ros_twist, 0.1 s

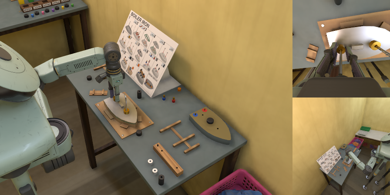R 603 252 65, 0 1 -100, -14 -99 -1, 25. Base. Camera 122 -726 1023, 41 62 -67, 83 -55 0

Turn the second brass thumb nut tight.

twist: {linear: {x: 0.000, y: 0.000, z: 0.000}, angular: {x: 0.00, y: 0.00, z: 0.00}}
gripper: {position: 0.040}
cmd_vel: {linear: {x: 0.000, y: 0.000}, angular: {z: 0.00}}
